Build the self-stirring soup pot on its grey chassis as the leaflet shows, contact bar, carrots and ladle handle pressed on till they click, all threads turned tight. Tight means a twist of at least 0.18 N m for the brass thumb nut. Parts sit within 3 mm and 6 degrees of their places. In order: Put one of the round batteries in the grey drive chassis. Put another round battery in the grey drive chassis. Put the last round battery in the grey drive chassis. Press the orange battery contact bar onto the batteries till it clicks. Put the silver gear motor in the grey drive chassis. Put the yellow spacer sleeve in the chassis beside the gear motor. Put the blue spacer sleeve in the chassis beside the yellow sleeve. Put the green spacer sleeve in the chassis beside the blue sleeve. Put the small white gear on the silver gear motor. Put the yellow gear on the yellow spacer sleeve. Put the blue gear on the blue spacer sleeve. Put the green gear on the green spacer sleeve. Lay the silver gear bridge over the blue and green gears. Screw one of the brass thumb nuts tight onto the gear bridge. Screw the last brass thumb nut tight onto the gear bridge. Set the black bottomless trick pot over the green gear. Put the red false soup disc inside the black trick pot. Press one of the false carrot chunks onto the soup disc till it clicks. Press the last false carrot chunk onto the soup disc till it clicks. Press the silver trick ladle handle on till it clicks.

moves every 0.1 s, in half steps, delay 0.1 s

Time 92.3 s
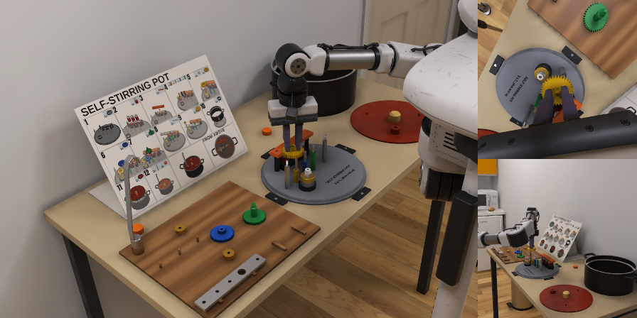C534 R524678532500600500401500486015e611635550

R507516507
hold
R500500500501500501500
hold
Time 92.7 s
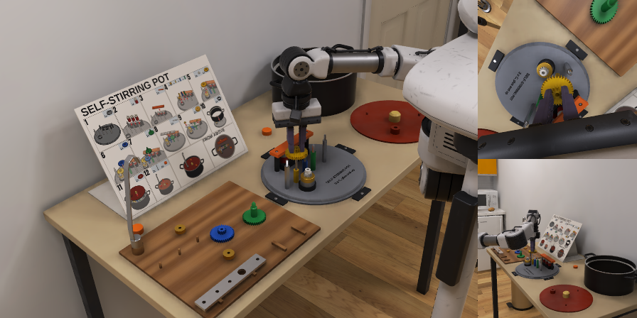C534 R526681534500600500401500486015e614637550

hold
R499506499
R499512499
R500520500
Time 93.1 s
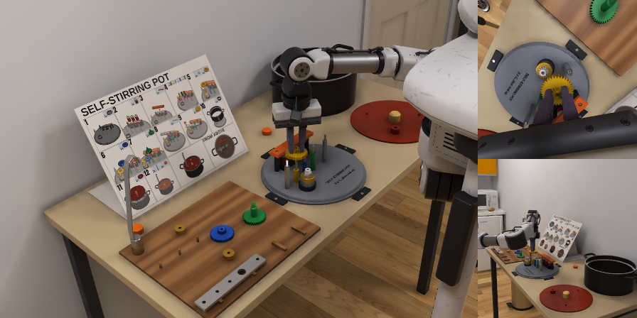C534 R526682533500600501401500486015e614637550

R500526500
R500538500
R500544500
R500540500
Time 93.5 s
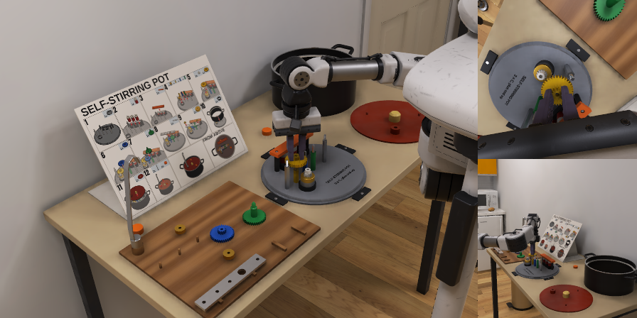C534 R526688533500600500401500486015e614641550

R500528500
R500514500
hold
hold
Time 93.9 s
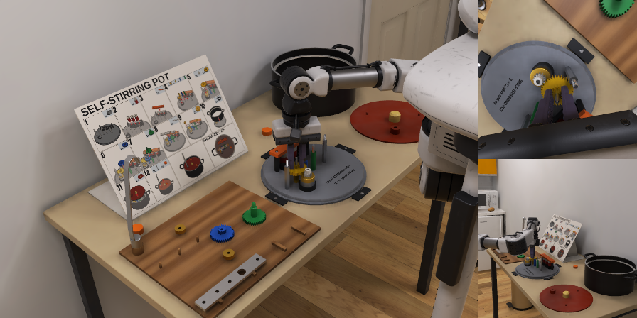C534 R526693533500600500401500486015e614644550

R500502500500500500510
hold
hold
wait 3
R500484500
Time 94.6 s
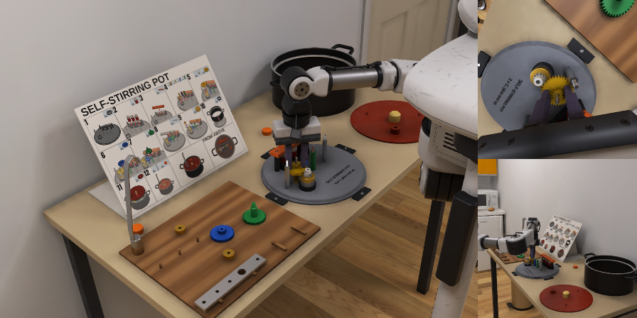C534 R526693533500600500401500486025e615644550

R500466500500500500506e500474497
R497442497500502500500
R490432490500504500500
R469446469500506500500
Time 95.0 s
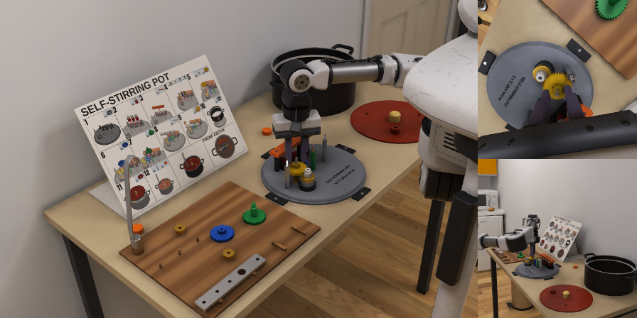C534 R526687533500600501401500486025e614640550

R448470448500506500500
R431488428500506500500e412474506
R422496417500506500500e402472502
R418500412500508500500e390476495
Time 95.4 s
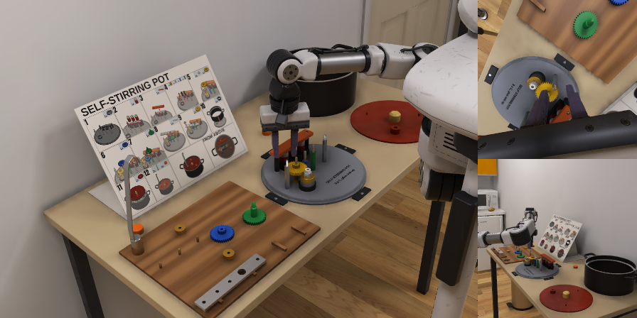C534 R516679524500600501400500490031e602634551

R415502412500508500500e387482489
R416506414499506501500e388486482
R419512414499506501500e391490476
R423532418500508500500e392502472
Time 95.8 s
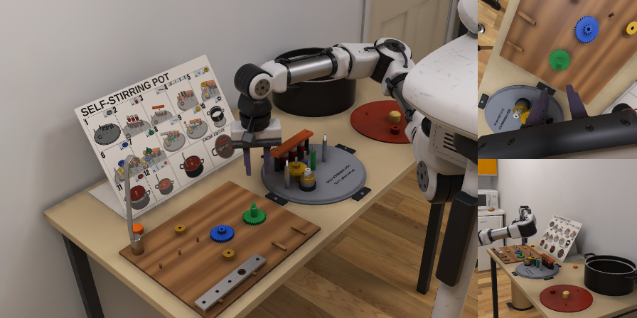C534 R499679506500600501400500496031e579629548

R428550422500508500500e401514472
R436566434499506501500e415522472
R448570445499506501500
R466560463
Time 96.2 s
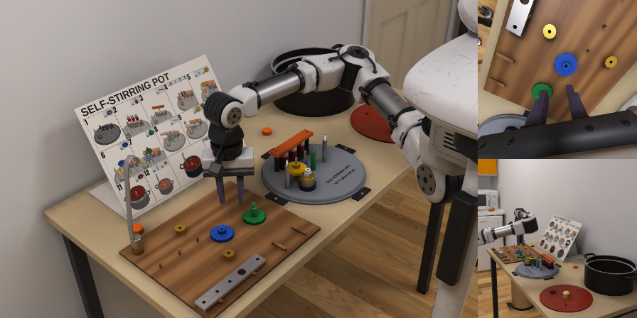C534 R484688490501600501400501501031e558631542

R482542482
R494522494
hold
hold
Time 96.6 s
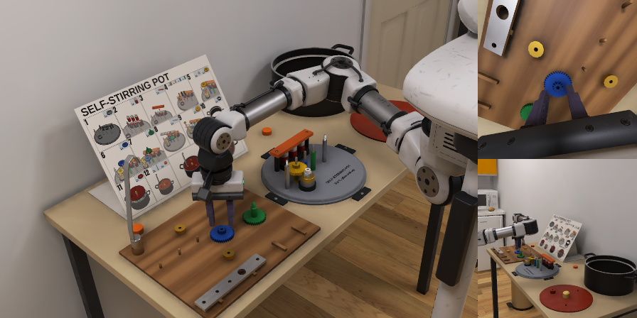C534 R480698484500600500400500502031e551636540

hold
R497510500500502500500
R497522500
R499528499
R500526500
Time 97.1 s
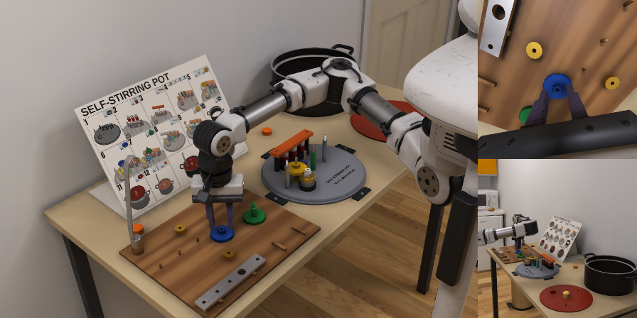C534 R479700484500600500400500503031e551637540

R500516500
hold
hold
R500500500500500500477
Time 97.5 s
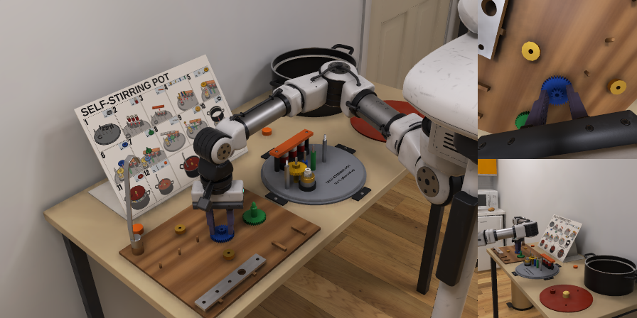C534 R479703484500600500400500503031e550639540

hold
hold
hold
hold
hold
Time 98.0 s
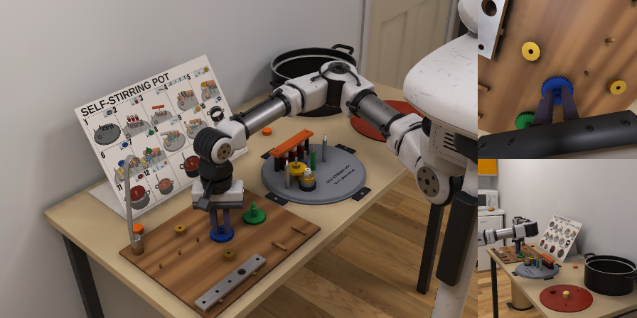C534 R479703484500600500400500503015e550639540

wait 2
R500488500
R503472503
R513452513e520472506
R526436525e537462511
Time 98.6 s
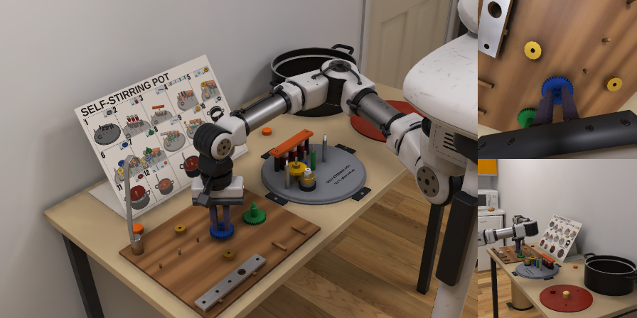C534 R480700485500600500400500503015e551638540

R538426541e555462518
R550426552500500500500e569466521
R557432559e581472524
R562440565e585478522
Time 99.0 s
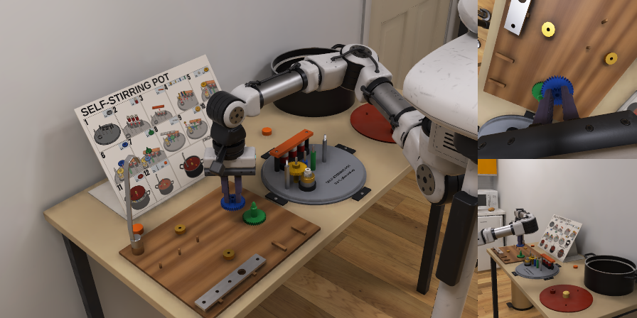C534 R488685494500600500400499503015e562630544

R568456571e591490522
R571472576e596498520
R574486576e599508517
R574494579e600514513
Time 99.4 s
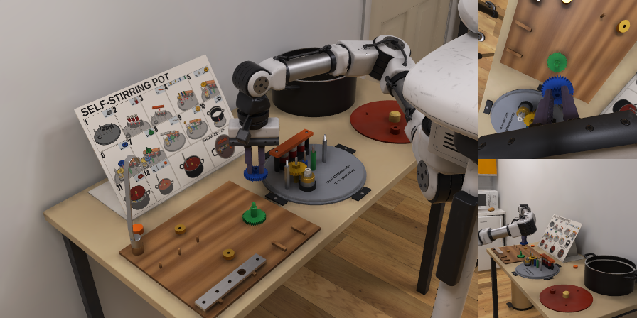C534 R502677508500600500400500503015e581628548

R575500578e599518508
R575502580e596520503
R577500579e595518496
R575502578500498500500e592518490
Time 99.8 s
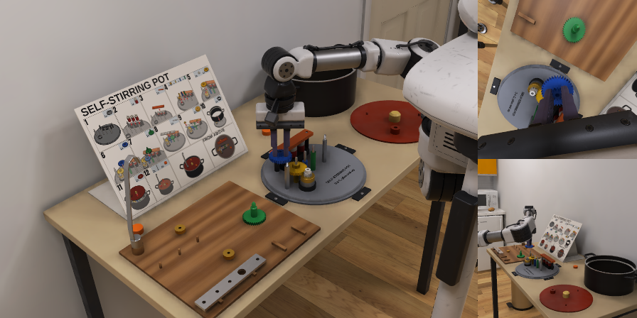C534 R517677525500600500400500503015e601631550

R568508571
R558514561
R538520541501500499500
R521522521
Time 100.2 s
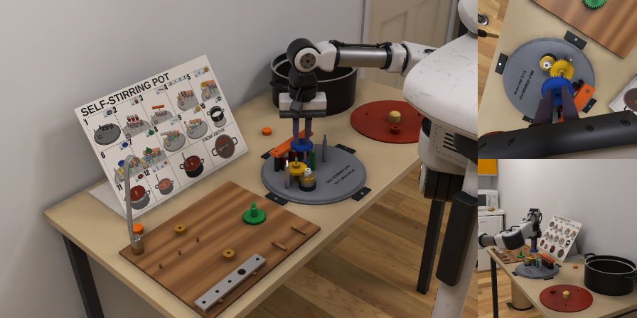C534 R530678539499600500400499502015e618636548

R507516507
hold
hold
hold
R499504499
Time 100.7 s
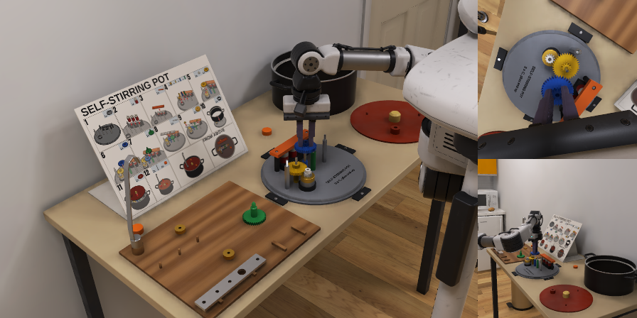C534 R532681540500600500400500502015e621638548

R497512497
R499518499
R500522500
R500530500
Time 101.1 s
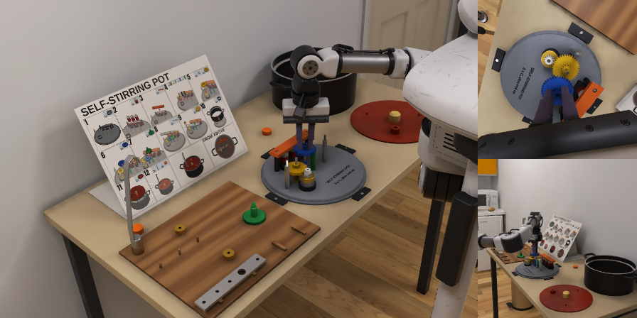C534 R532684540500600500400500502015e621639548

R500536500
R500530500e500506500
R500522500e500504500
R500510500
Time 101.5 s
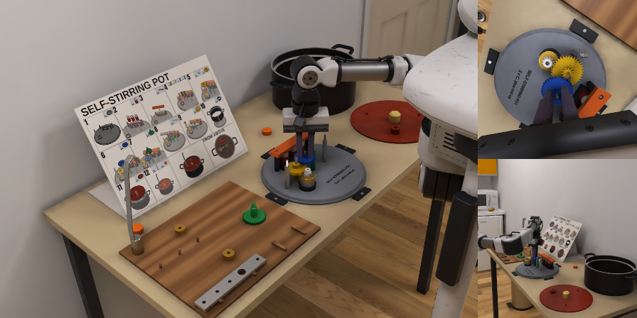C534 R532690540500600500400500502015e622642548

hold
hold
R500500500501500499510
hold
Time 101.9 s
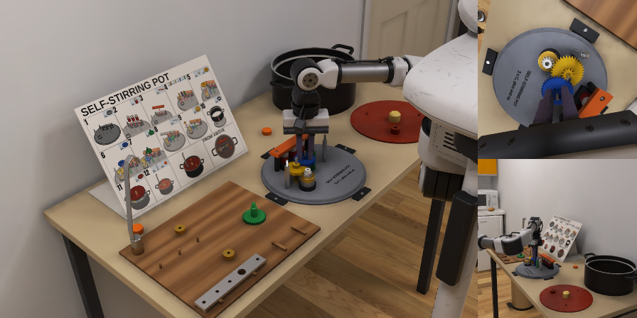C534 R532691540500600500400500502015e622643548

hold
hold
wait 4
R497488497
R493474493500500500505
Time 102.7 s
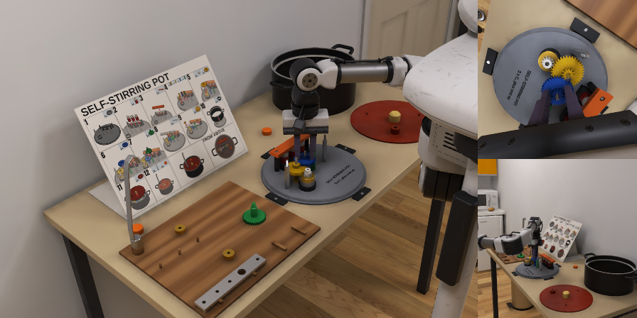C534 R532691540501600501400501502025e621642548

R479456476
R462448453
R443460432e434462510
R433480420e419468510
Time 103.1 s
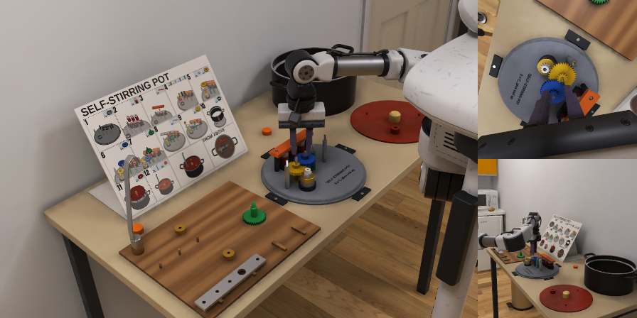C534 R528683535501600501400501502025e616638549

R431496414499500501500e408478507
R429506412e405484504
R429516412
R431524417
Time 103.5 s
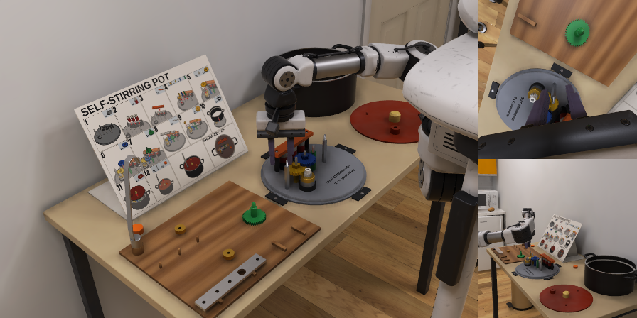C534 R514681518500600501400500502030e598633551

R435530424
R445532434
R463532455
R482526476
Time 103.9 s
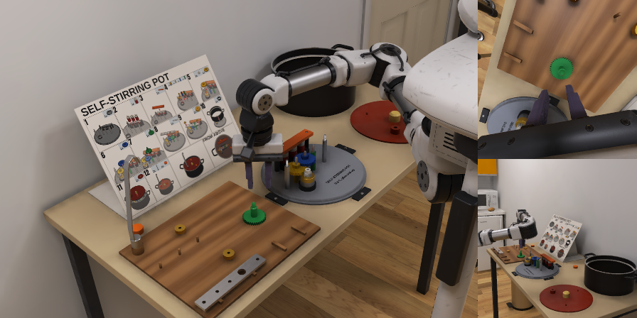C534 R501687502500600501400500502030e578633549

R494516492
hold
hold
hold
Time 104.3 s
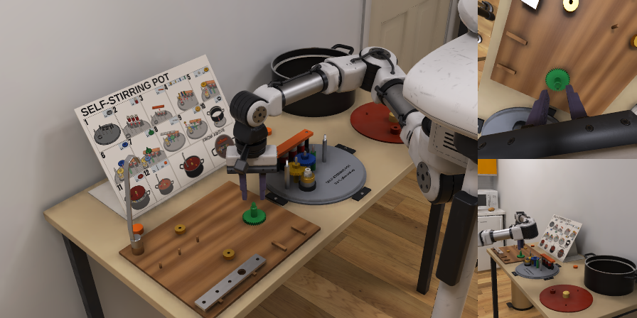C534 R498690499500600501400500502030e574635549

R499510501e500500500
R499524501499500499500e497506500
R500540500e496516501
R500550500e499524504
R500546500e499524504
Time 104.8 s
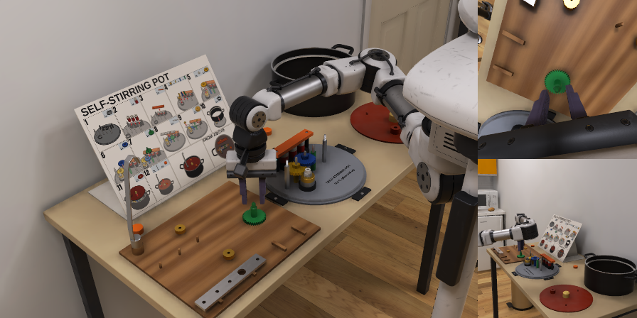C534 R498695499501600500400501502030e574636549

R500534500e500516503
hold
R500506500
hold
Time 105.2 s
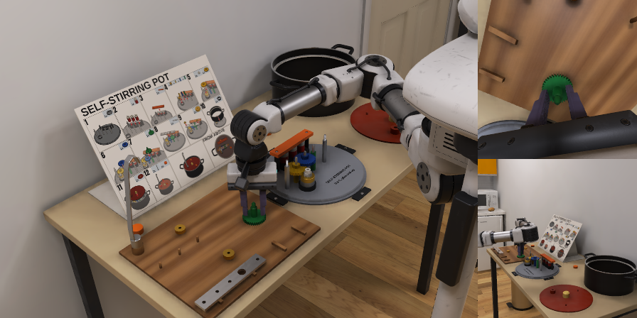C534 R498702499500600500400500502030e573640549

R500500500500502500478
hold
hold
hold
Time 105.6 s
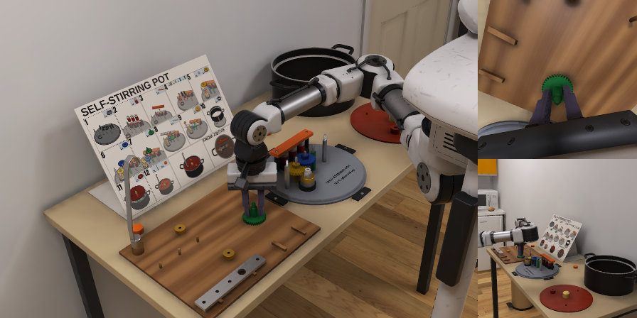C534 R498702499500600500400500503016e573640549

hold
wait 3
R500486500
R503468503
R514444517
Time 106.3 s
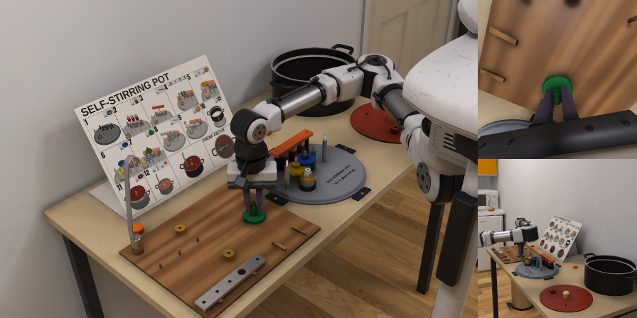C534 R498700499500600500400500503015e573639549

R528428534
R543420551e572466507
R552422564500502500500e583468504
R562432573e592476501
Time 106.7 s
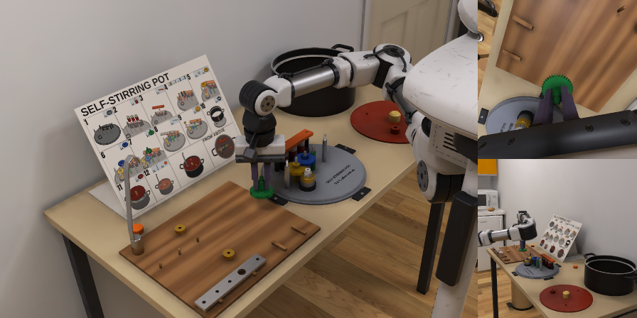C534 R503688505500600500400500503015e582634550

R568446579
R571464585500502500500
R574480588
R577492590501502499500e593514489
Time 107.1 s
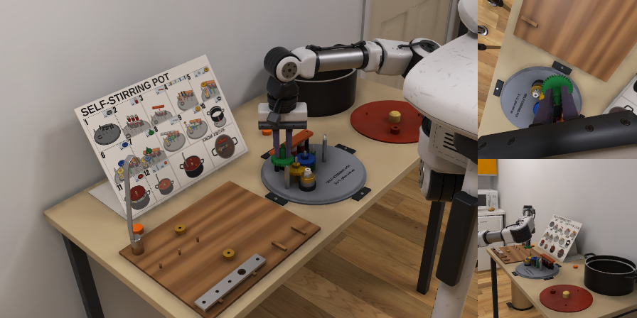C534 R519676523499600500400499505015e602632550

R577500590501502499500e595494479
R571508585e588480472
R564514575501502499500e572494476
R544520552e544514487
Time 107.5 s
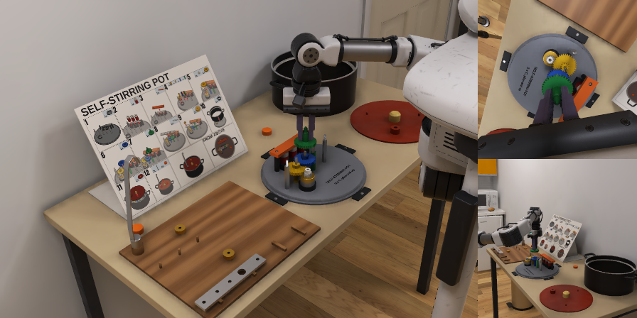C534 R533676541500600500400500506015e621632546

R523524528e524518496
R507516510e510508499
Re504498499
hold
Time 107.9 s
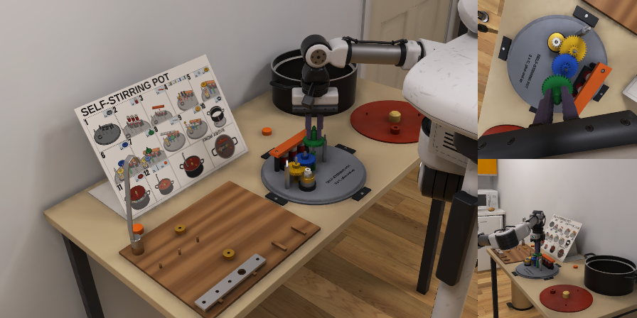C534 R538680547500600500400500506015e628634545

hold
R500506500500502500500
R500512500499502499500
R500522500
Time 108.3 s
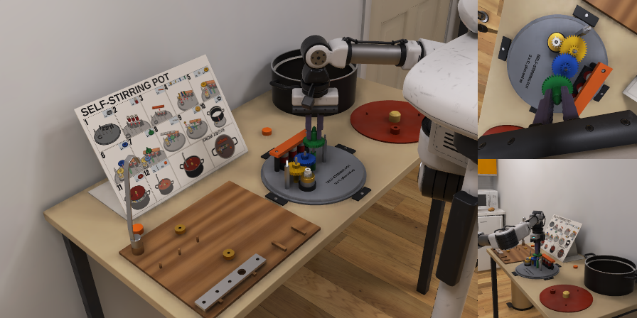C534 R538680547500600501400500507015e628634544

R497528500
R499530499
R500526500
R500516500
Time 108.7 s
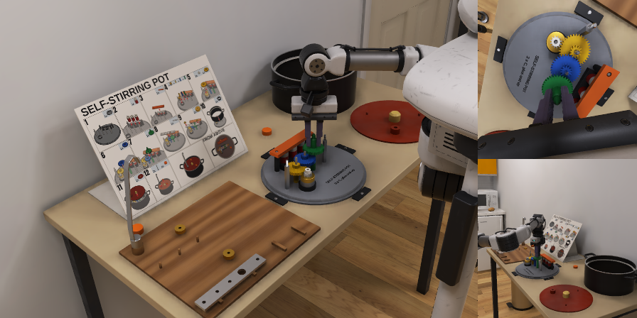C534 R538686547501600500400501507015e628637545

hold
hold
R500502500500500500510
R500502500500500500509
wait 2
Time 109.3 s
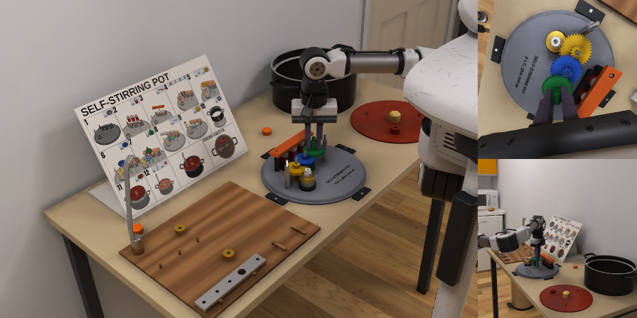C534 R538687547501600500400501507015e628638545

hold
hold
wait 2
R500484500500500500520
R500468500
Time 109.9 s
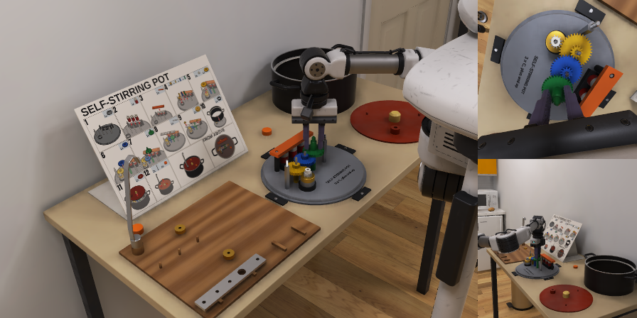C534 R538687547501600500400501507024e628638545

R500448500500496500500
R499440499500490500500
R494448489500480500500e492474497
R486466475500470500500
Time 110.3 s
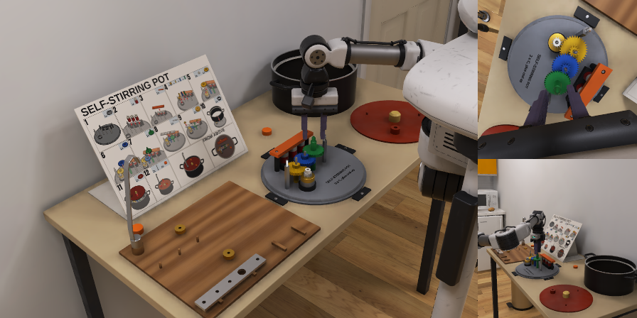C534 R538678547501600500400501504041e627634545

R477484458500464500500
R470494442500460500500
R466500435500460500500
R466500435500460500500e456498513
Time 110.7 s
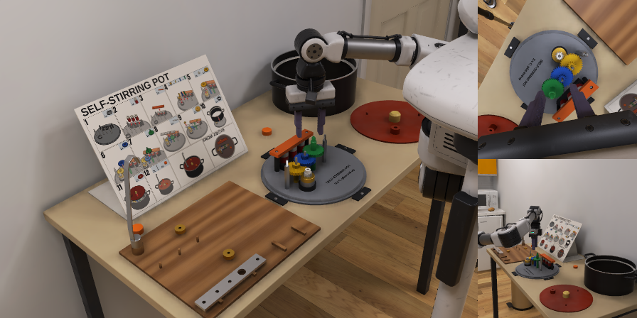C534 R534673538501600500402501480044e622632546

R466500435499460501500e455496511
R466500435499460501500
R467500434500460500500
R466500435500460500500
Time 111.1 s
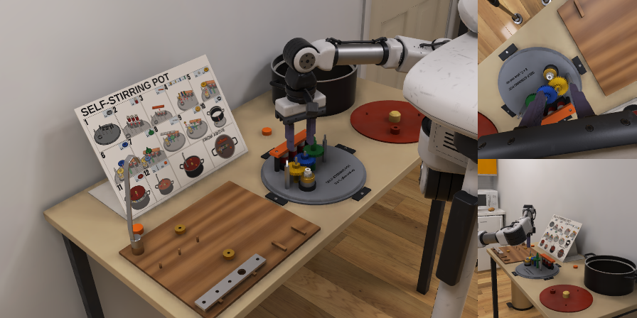C534 R527673525500600500412500453044e613632549

R466500435500460500500
R466500435499460501500
R466500435499460501500e436496502
R466500435500460500500
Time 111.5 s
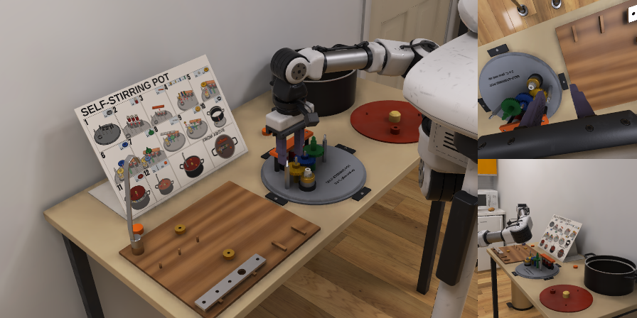C534 R520673512500600501429501430044e600632550

R467500434500460500500
R467500434500460500500
R467500436500460500500
R467500436500460500500
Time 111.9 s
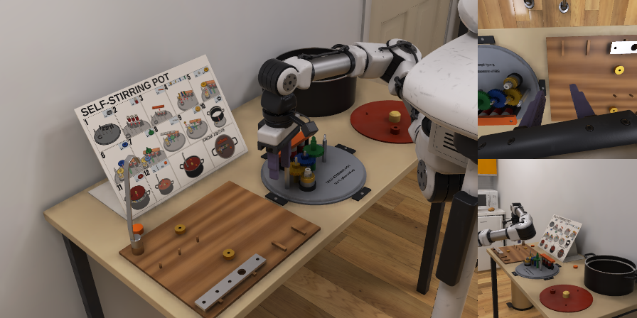C534 R513673498500600501452501412044e586631550

R466500435499460501500e431494485
R466500435499460501500
R466500435500460500500
R467502434500458500500
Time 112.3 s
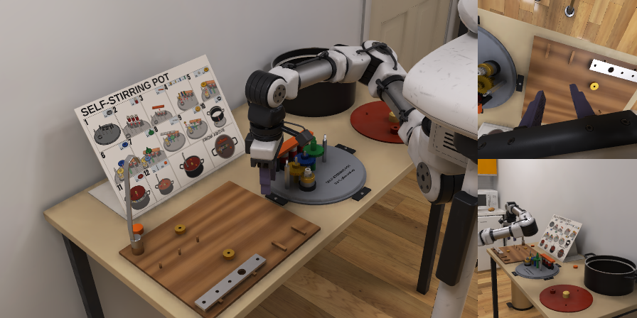C534 R506673485500600501479501402044e571630547

R469504435500458500500
R469506438499460501500
R469514441499460501500
R470524442500460500500
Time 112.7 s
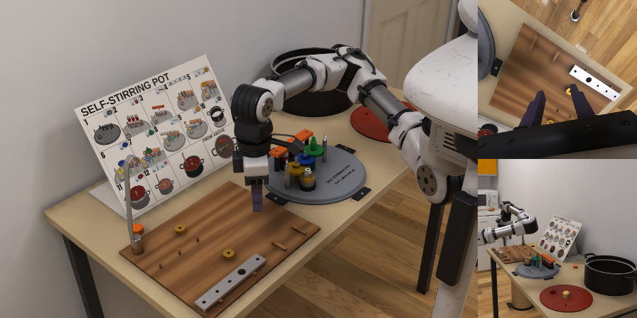C534 R500674471500600501508501400044e555631541

R472534446500460500500e445514470
R474540449499460501500
R476546453499460501500
R476550453500460500500
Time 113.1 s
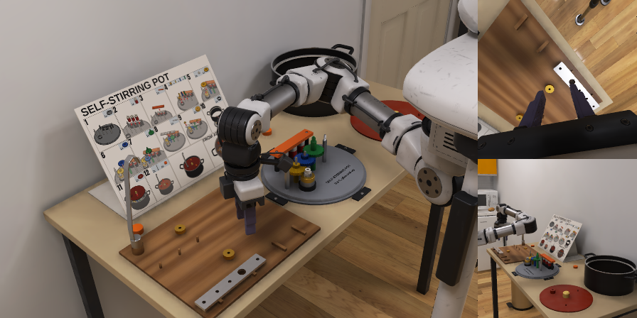C534 R494680460500600500537500407044e544635535

R476550453500460500500
R477550455500460500500
R479546459499464501500
R482540465499470501500e472516475
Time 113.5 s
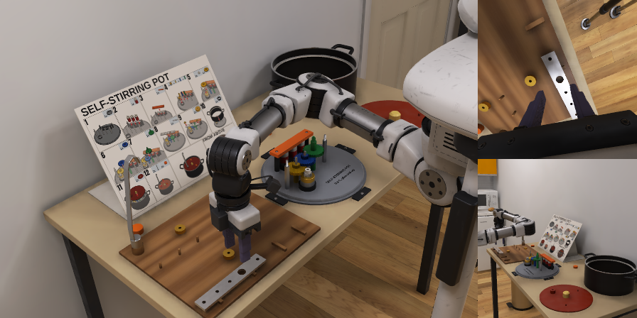C534 R489691450500600500562500421044e534642529

R489534477500480500500e483514486
R494528489500490500500e490510490
R499516496500496500500e496508496
hold
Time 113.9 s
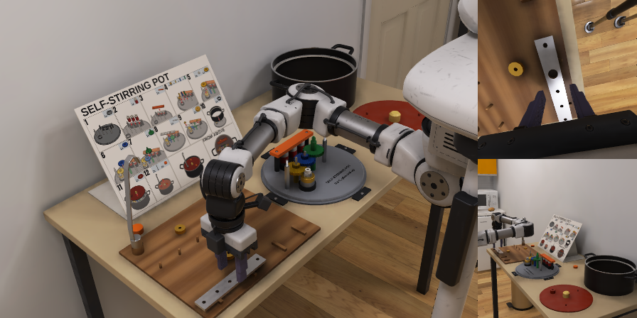C534 R487698445500600500573500432044e530645525

hold
hold
R499512501
R499522501
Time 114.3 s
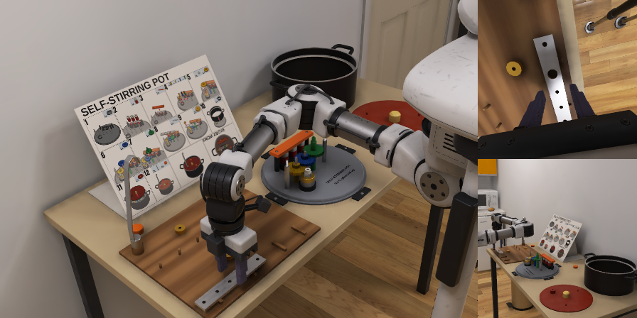C534 R487699445500600500574500432044e530645525

R499526501
R499522499499500501500
R499514499
hold
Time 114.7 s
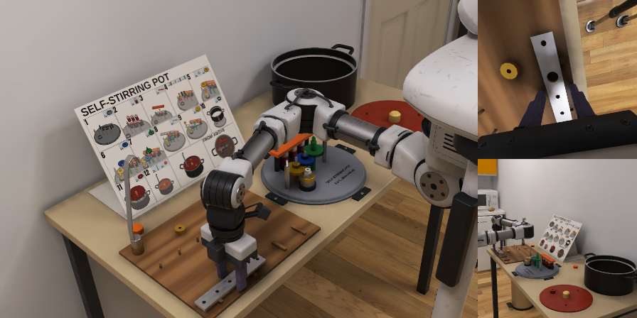C534 R486704445500600499574500432044e530648525

hold
R501500501500500500476
hold
hold
hold
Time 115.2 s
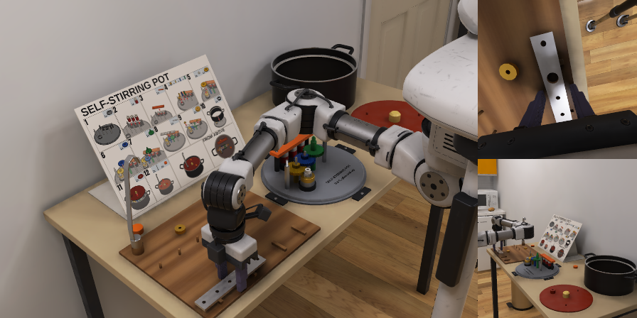C534 R486704445500600499574500432040e530649525

hold
hold
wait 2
R499488501
R500472503
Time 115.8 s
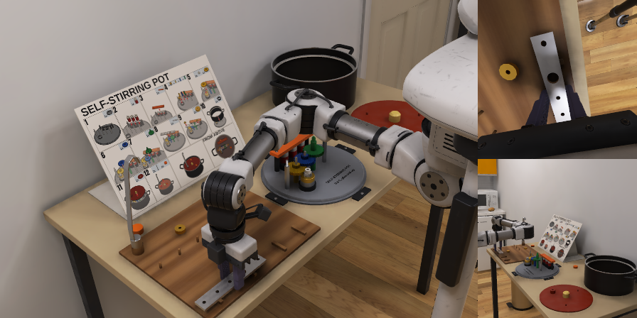C534 R486704445500600499574500432029e530649525

R509460520
R520454540
R533454566e557476548
R541454583e575474558
